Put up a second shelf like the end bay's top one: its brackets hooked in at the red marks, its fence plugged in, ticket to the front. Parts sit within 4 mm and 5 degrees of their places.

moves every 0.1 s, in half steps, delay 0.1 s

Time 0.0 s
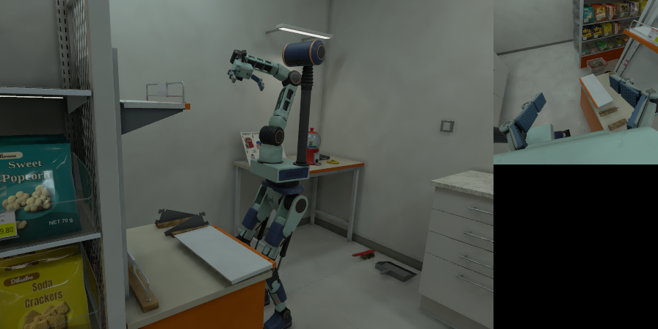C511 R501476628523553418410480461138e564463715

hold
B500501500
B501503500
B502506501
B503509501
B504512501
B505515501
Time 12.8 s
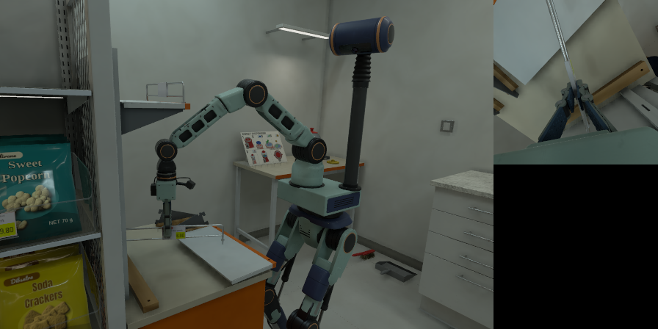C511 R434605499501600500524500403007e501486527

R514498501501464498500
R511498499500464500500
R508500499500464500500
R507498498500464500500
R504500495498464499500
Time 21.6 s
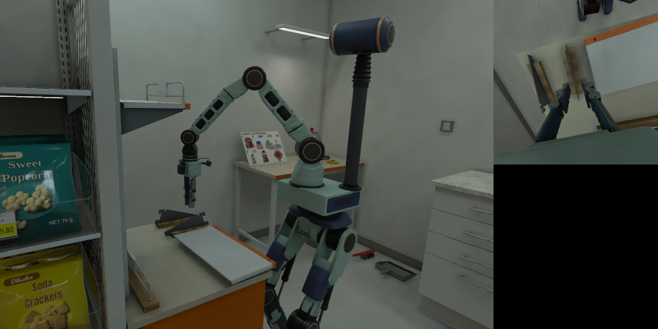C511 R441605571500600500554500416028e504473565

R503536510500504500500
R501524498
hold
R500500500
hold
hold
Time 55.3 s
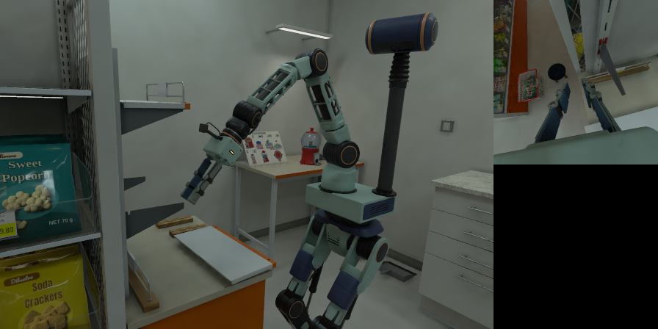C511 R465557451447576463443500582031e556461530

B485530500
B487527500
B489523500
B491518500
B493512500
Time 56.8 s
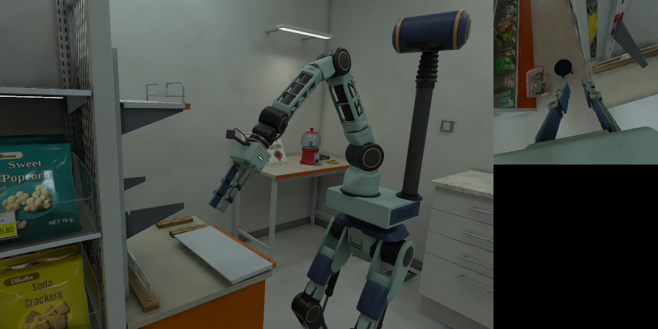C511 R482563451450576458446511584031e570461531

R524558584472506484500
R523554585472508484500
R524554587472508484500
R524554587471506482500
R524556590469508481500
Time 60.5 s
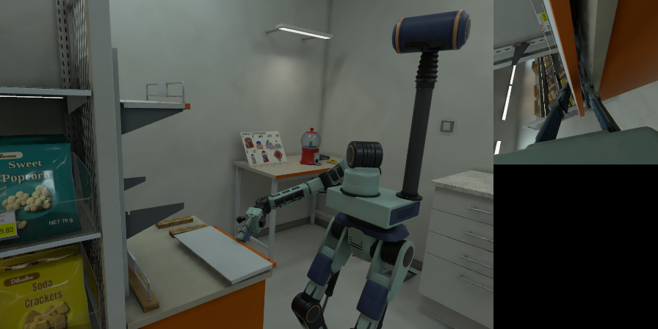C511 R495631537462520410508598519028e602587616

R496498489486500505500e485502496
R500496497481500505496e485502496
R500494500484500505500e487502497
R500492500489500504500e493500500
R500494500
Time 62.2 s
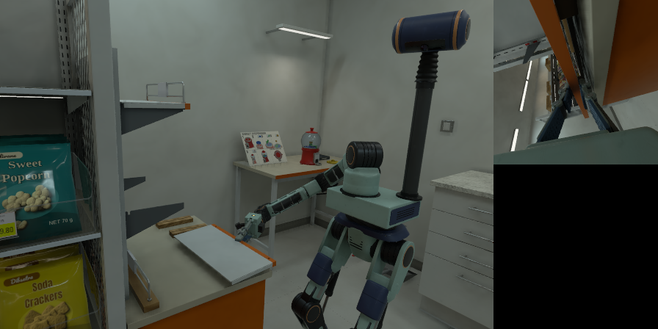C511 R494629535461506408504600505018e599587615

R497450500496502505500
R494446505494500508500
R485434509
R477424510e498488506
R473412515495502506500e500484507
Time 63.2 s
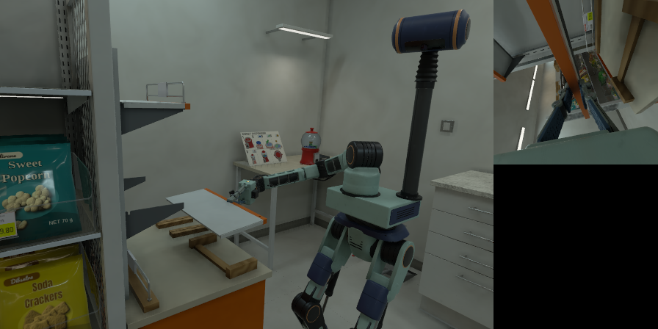C511 R484587541459503409500600503017e598571622

R466400512494502508500e478482503
R456404504494502508500e467488497
R438418495495502506500e450506487
R423436489497504508500e431522475
R411460482494504508500e423530466
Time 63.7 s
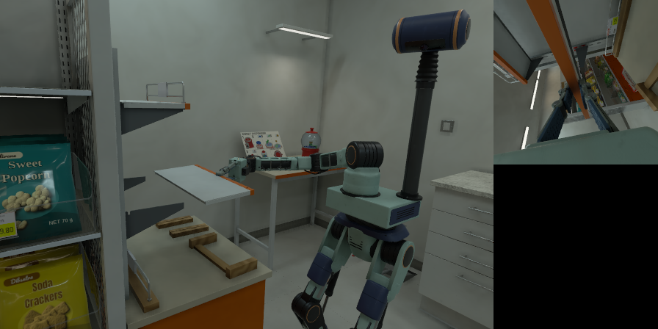C511 R469564541458501409497600502017e585567621

R404478477492504507500e415524460
R399492470494504505500
R400498469495504506500
R405496470497506508500
R412496473e426512443
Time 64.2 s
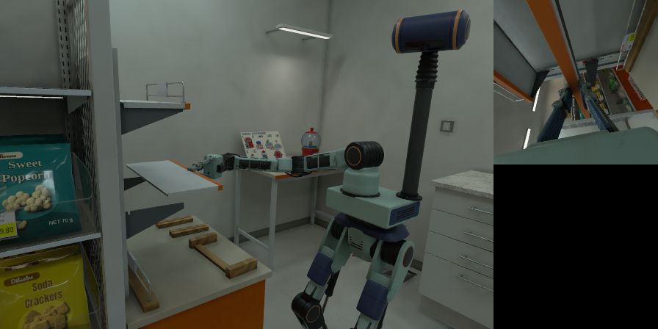C511 R443561533457497410494600499017e560568608

R431506475e441518445
R449520478
R462530481
R471532482
R477528485
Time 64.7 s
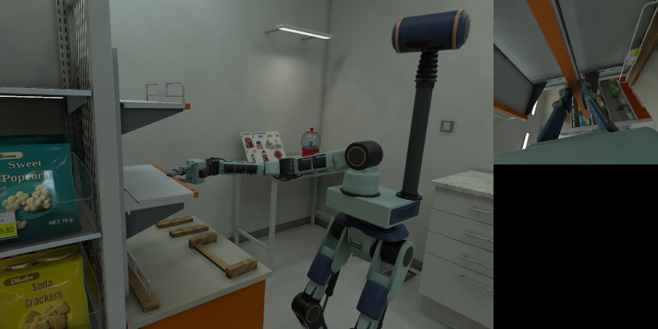C511 R429567527456497410493600499017e548570596

R483522489
R492512494
R500502497496502505500
hold
hold
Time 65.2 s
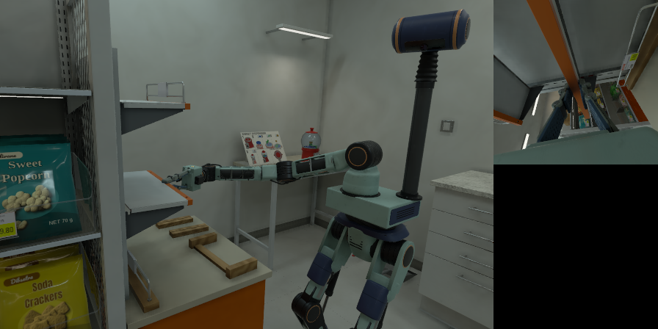C511 R426571526455495411492600498017e546572593

hold
R500496500
hold
hold
hold
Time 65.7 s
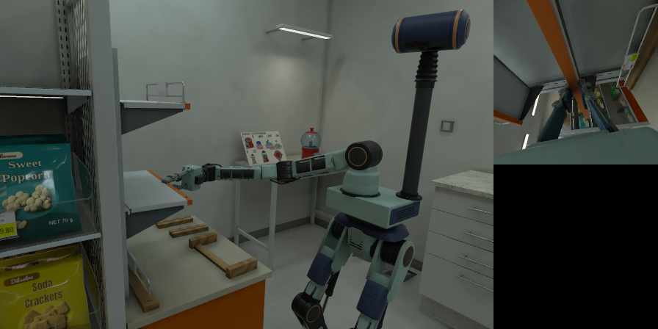C511 R426571526455495411492600499017e546572593

hold
hold
R502494501
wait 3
R502492501494500505500
R502488501490500507500
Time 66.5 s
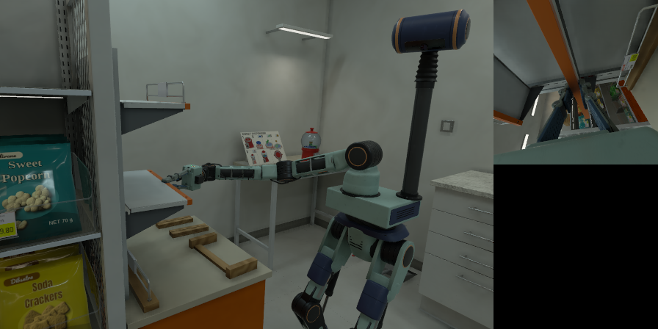C511 R426571526455495411492600499017e546572593

R502492501488500506500
R502500501
R501508498495500504500
R502512497
R500512497497500500500
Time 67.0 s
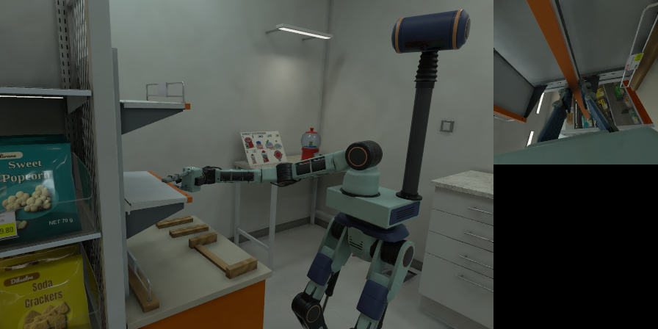C511 R426572526455490411490599493017e546575591

R500508500498500499500
R501504498501500498500
R501500498501500498500
R498500499501500498500
R495500496501500498500
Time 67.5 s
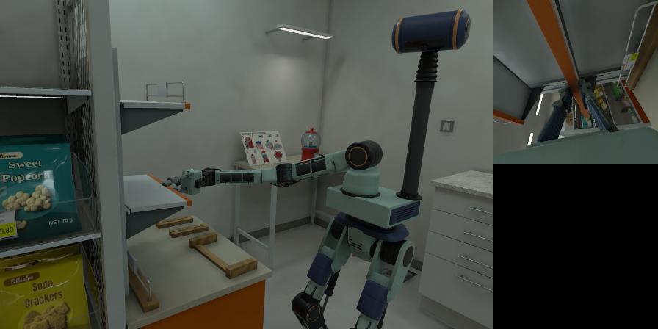C511 R426574526455492411493600494017e545575591

R494500495501500498500
hold
hold
hold
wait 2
R501496498499500502500
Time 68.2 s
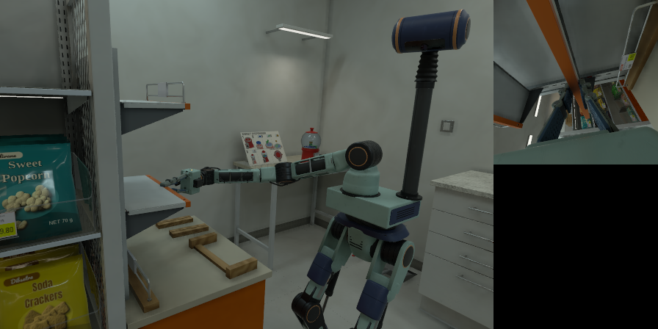C511 R425574525455494411495600496017e544573590

hold
hold
hold
R502498501499500502516
hold
hold
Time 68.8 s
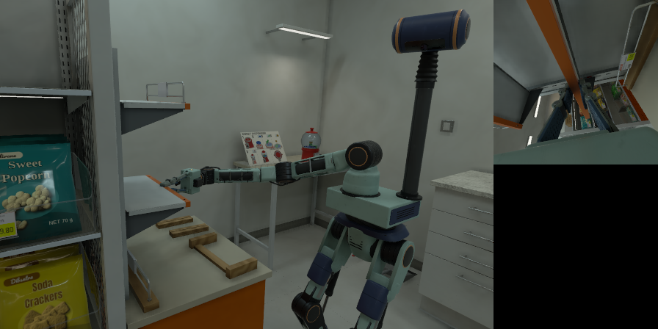C511 R425574525455495411496600497022e544573591

hold
R500502497500500500500
hold
R500500500
hold
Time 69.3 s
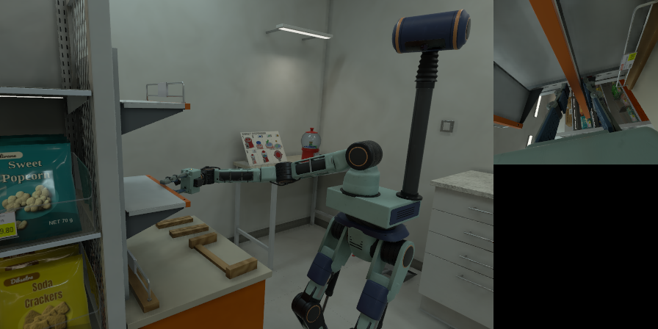C511 R425574525455495411496600496034e544573590

hold
hold
hold
R500502500
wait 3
R510502520
R521504539502500501505
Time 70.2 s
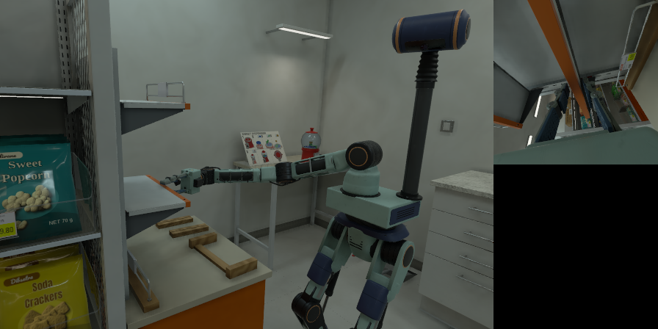C511 R425574525455495411496600496034e544573590

R529512548505500504500
R534522538510500507512
R533538516517502513500
R532552494524502518511
R527560481529502522500
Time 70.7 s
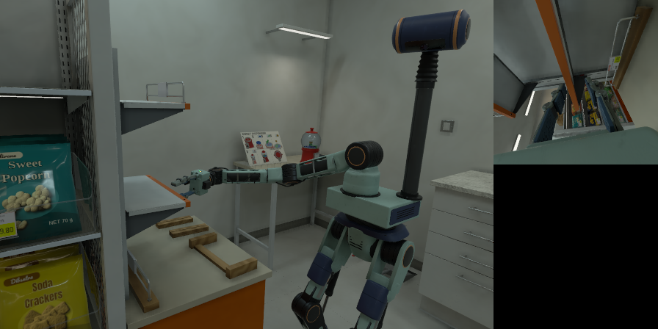C511 R434583533453502412486599509052e555577599

R520558477530504523512
R512556474530504523500
R506552472530502523512
R502548468530502520500
R498546466530504520512e502492507
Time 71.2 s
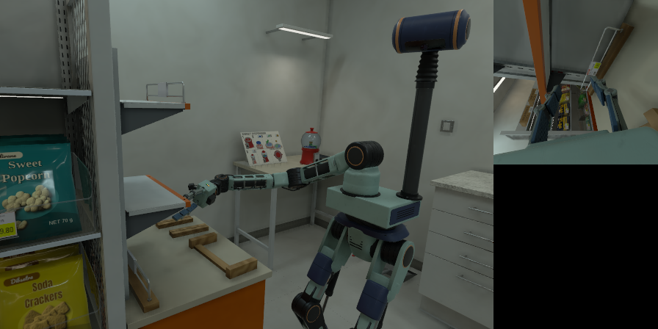C511 R437597526449516416467587536073e560582601

R494542462530504523500e496488505
R489538461530504523512e490486503
R486534459529504522500e484484498
R485532458530504523510
R482528458531504522500
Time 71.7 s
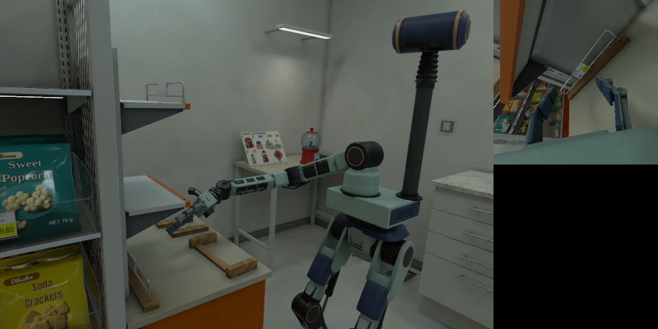C511 R434608515441526424452564560096e557578600

R482526458530504520504
R480522457529504522500
R480520457530504523500
R480518457531504522500
R480516457530504520500
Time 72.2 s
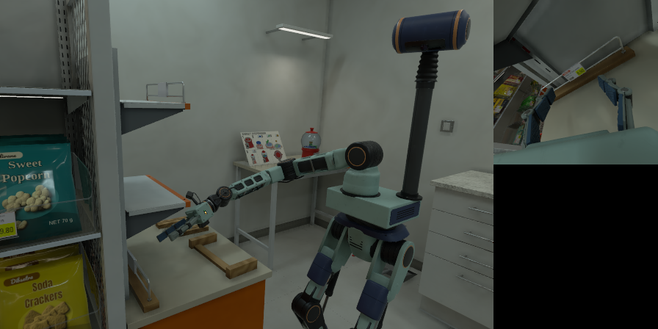C511 R429614503432533435444534575100e546565596

R480514457529504522500e420370436
R479512461529506522500e425378417
R472512464527506521500e436414410
R468516463525504517500
R466514466515502509500
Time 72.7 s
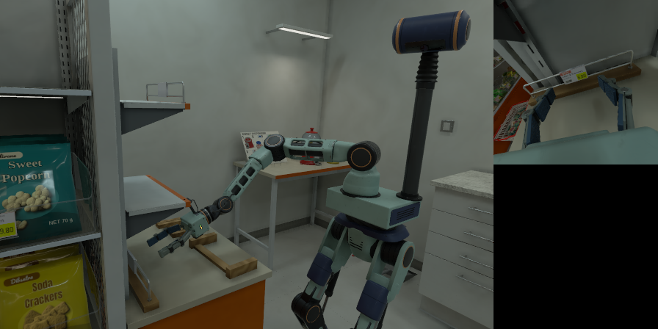C511 R423617493424534445443505582100e531543581

R468514473
R480512487
hold
hold
hold
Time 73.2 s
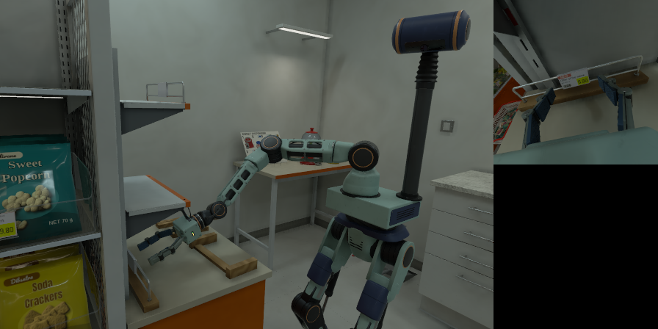C511 R418619488423534447443500582100e526543570

hold
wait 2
R486504489500500500497
R471510478e493532477
R465514473499500502500
R467512474499502502497
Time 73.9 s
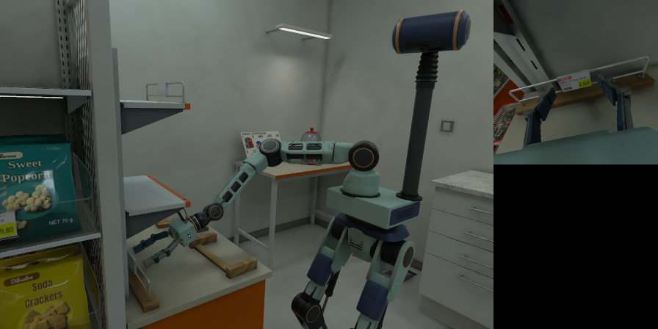C511 R413621484423534446443500582097e525549566

R468510476499502502500
R473508479
R485506491
R495502496
hold
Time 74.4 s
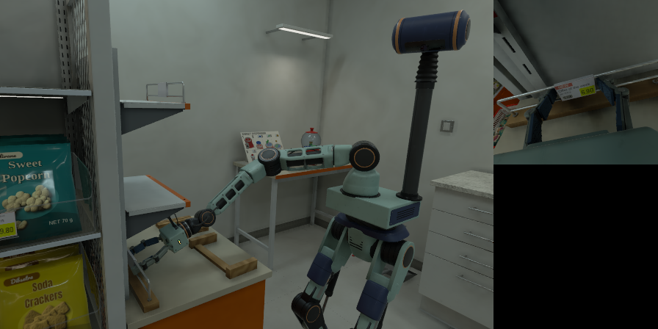C511 R408623480422533447444501583094e524555560

R499500502500500500460
R500500500500500500460
R500500500500500500460
R500500500500500500460
R500500500500500500460
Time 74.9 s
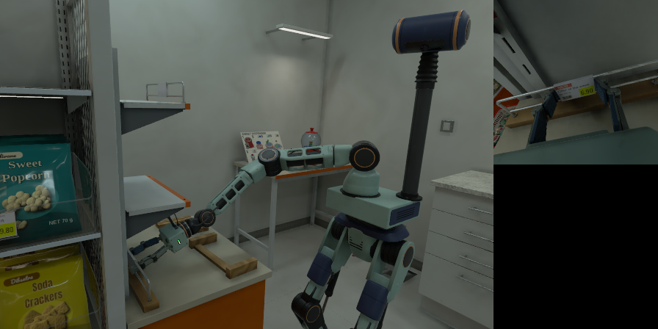C511 R407623480422533447444501583077e524555560

R500500500500500500490
R500500500500500500490
R500500500500500500490
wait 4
R499482502
R502466504
R512462514
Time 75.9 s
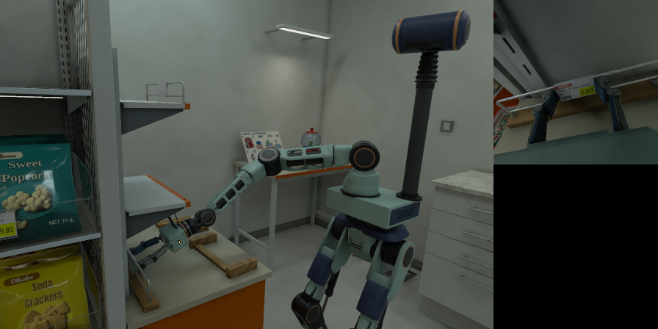C511 R408622480422533447444501583076e524554560

R526472525
R546480545e516458558
R562484563e527460579
R571482572
R574480572
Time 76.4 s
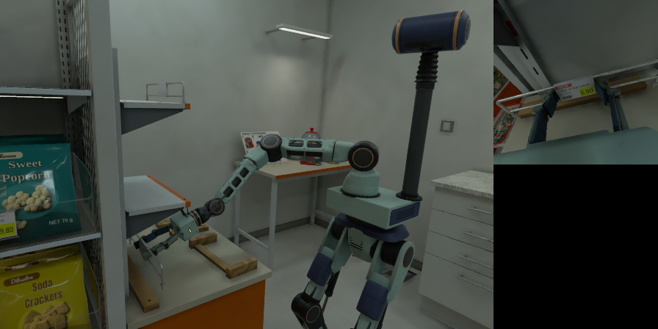C511 R419615492422533447444500583076e529538576

R574478572
R569472574e557468584
R565464573e562468580
R561452572
R552436567
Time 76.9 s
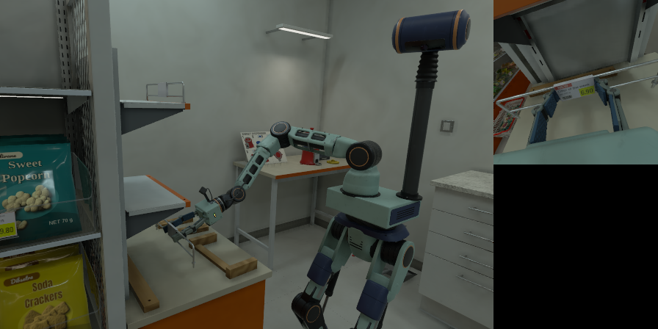C511 R438607512422533447444500583076e543526596

R541426562
R524414551e565450543
R508402542e562456535
R492396527e550460523
R481394515
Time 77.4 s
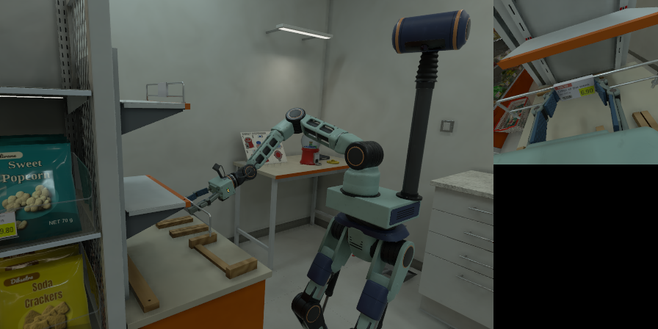C511 R445585527422534447444500583076e560511607

R468396506
R463400499
R458404498
R457410497
R455440486500500503500
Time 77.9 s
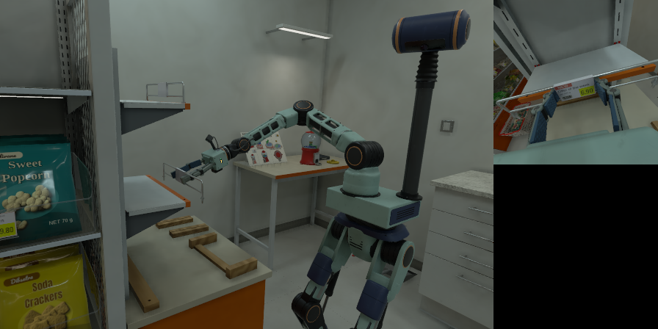C511 R437560527423534446443500582076e563506606

R454474475
R458502473
R469516481
R486514492
R497504498
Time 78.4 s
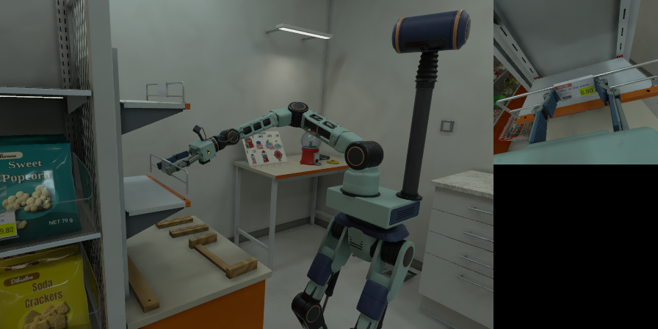C511 R426554522422533446443500582076e554508601

hold
hold
hold
hold
hold
R499506502497500500500
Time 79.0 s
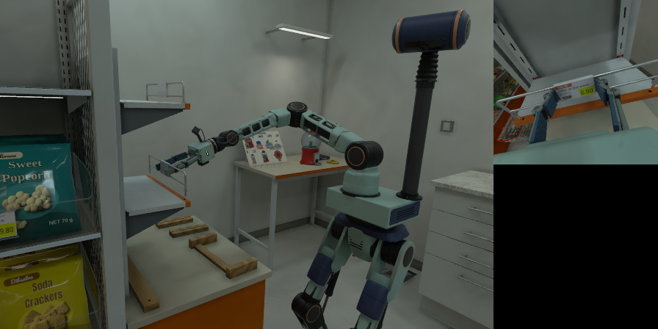C511 R426555522422533446443499582076e554508600

R497514500496500502500
R496514502
R500512500
R500510500
R500510500
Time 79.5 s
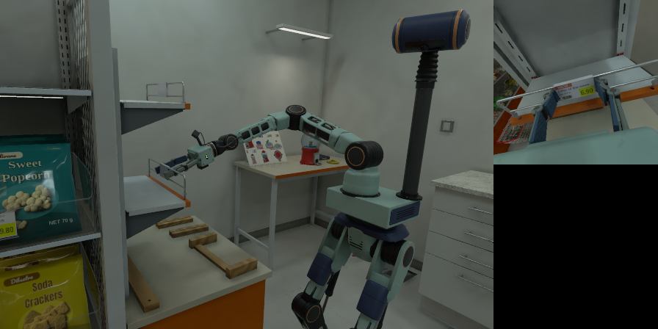C511 R425558522422531446443500582076e553511601

R500508500
hold
hold
hold
R500504500
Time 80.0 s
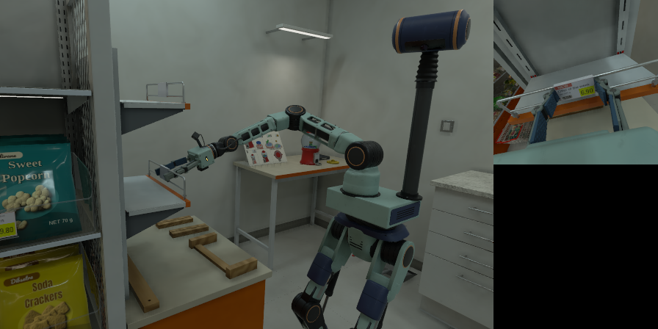C511 R425559522422531446443500582076e553511601

R500512500
R500514500
R500512500
R500508500
hold
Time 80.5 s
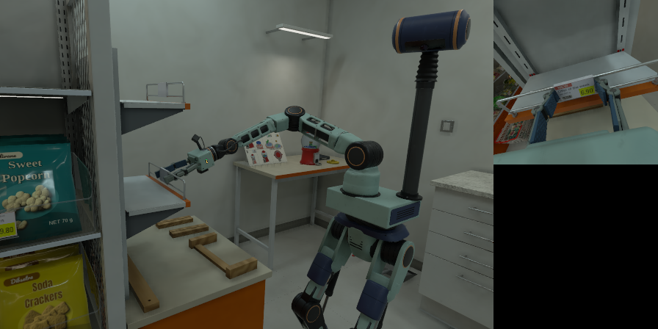C511 R425561522422531446443500582076e552512601

hold
R500502500
R500502500498500499519
hold
R500500500
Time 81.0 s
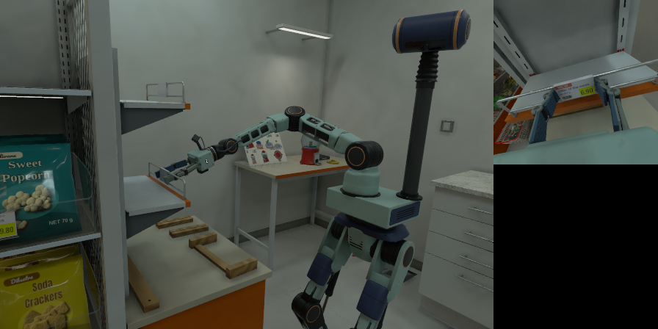C511 R425562522422531446443501582080e552512601

R500498500500500500500
hold
hold
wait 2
R516494512
R533486523
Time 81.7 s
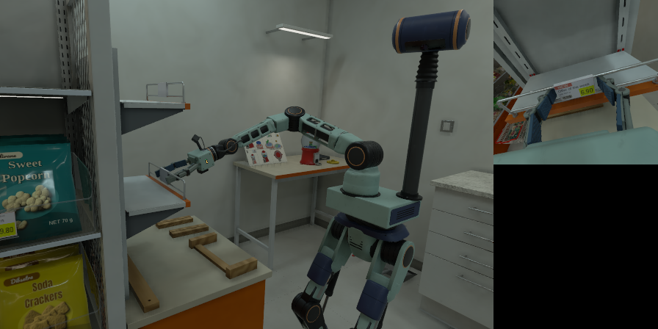C511 R426562522422531446443501582095e554512602

R544478531
R547478531
R552474535
R556468535
R559464541
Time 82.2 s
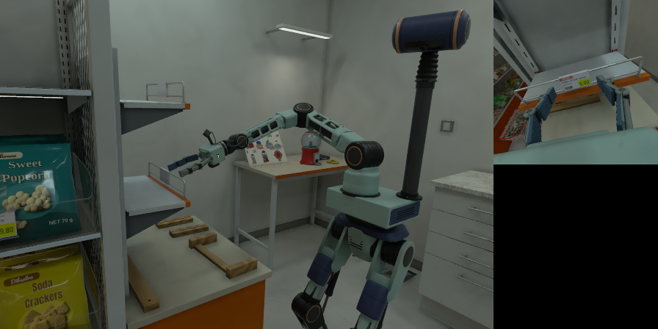C511 R437556530422531446444501583095e565508608

R558464540
R546470533e558508530
R530480520e539506518
R514490508e519512512
hold
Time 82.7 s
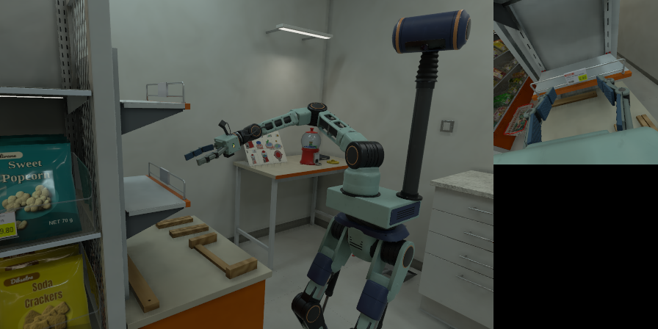C511 R451548539422531446444501583095e582508617

hold
hold
hold
hold
hold
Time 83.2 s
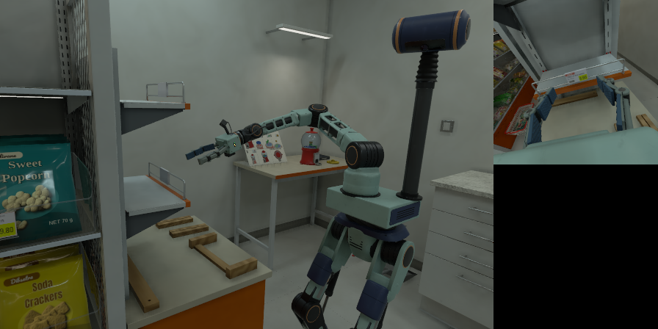C511 R451548539422531446443501582095e582509617

hold
hold
hold
hold
hold
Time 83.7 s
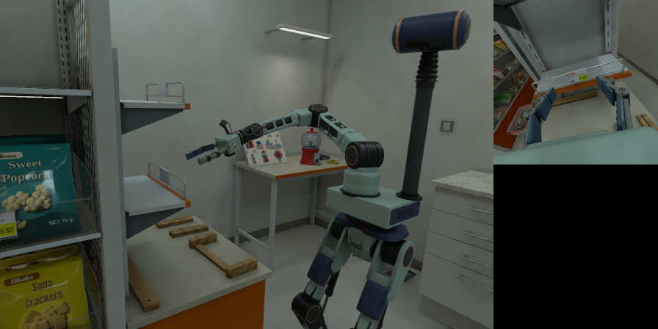C511 R451548539422531446443501582095e582509617

done
